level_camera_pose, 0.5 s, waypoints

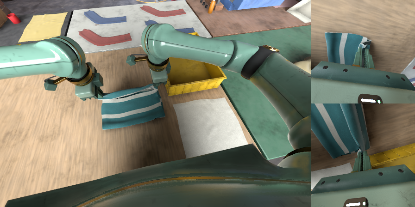R 1 393 324, -4 99 16, -20 -16 97, 4. L -223 390 266, -4 98 17, -19 -18 97, 8. Base. Camera 1288, 0 87 49, 100 0 0
R500598331496599516480484597004 L444598316496598517481482597008 B500500500

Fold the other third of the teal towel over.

R503603318492591541482458589000 L447603303491590542483457588004
